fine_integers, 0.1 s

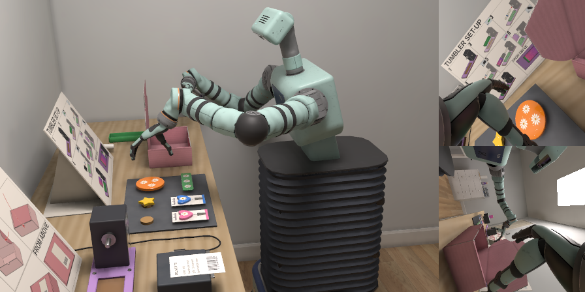R 487 -246 147, 50 62 -60, -20 76 62, 81, tips 13 -10 103, 18 89 104, 3 90 105. L 606 213 106, 0 1 -100, -100 -5 0, 81, tips 13 19 99, 18 -98 99, 4 -98 100. Base. Camera 563 1688 690, -11 -93 -36, -99 12 -3
48701,-24636,14678,-54,23953,9262,8060,1263,-1045,10327,1780,8907,10425,341,8967,10526,60587,21325,10610,-22749,21624,68,8060,1288,1938,9856,1774,-9770,9899,355,-9850,9996,0,0,0

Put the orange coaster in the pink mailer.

48721,-24633,14668,-53,23959,9259,8060,1258,-1031,10331,1785,8896,10429,337,8961,10529,60824,21612,9660,-22746,21527,-87,8060,1291,1965,9842,1752,-9812,9868,361,-9866,10020,7,-22,1
